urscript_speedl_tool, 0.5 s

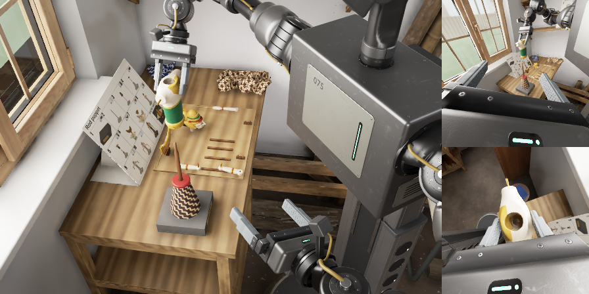R -171 706 973, -18 82 -55, -95 0 31, 61. L 47 637 496, -50 7 86, 81 39 44, 110. Base. Camera 1941, -3 69 72, 100 5 0

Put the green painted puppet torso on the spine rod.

speedl(in_tool([0.026, -0.013, 0.076, 0.14, -0.02, -0.19]), a=5) # right
rq_move(137) # right
speedl(in_tool([0.000, 0.000, 0.000, 0.00, 0.00, 0.00]), a=5) # left
rq_move(0) # left
set_base([0.000, 0.000, 0.000])
